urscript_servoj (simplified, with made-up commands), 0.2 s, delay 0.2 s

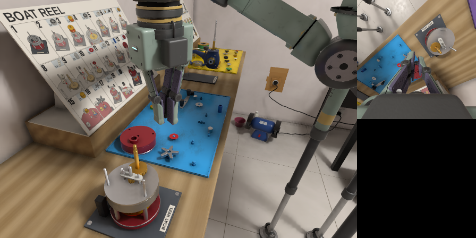R joints 33 113 -77 106 -64 96 128, 631 190 188, -1 -1 -100, 78 62 -1, 7. Torso joints 618. Camera 586 512 387, 5 -84 -55, -100 -6 1
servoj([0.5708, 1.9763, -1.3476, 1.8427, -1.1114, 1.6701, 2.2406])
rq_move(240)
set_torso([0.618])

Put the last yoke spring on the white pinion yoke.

servoj([0.3415, 1.9833, -1.4566, 1.6370, -1.1484, 1.6507, 2.2549])
rq_move(255)
